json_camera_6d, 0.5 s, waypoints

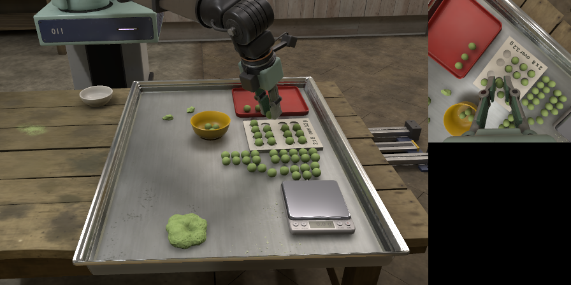R 124 -73 918, 27 66 70, 69 37 -62, 17. Camera 494, -2 -85 -53
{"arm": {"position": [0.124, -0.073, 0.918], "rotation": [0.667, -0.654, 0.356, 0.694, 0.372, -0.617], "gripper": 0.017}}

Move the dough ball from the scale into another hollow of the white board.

{"arm": {"position": [0.118, -0.079, 0.946], "rotation": [0.617, -0.681, 0.396, 0.746, 0.345, -0.569], "gripper": 0.015}}
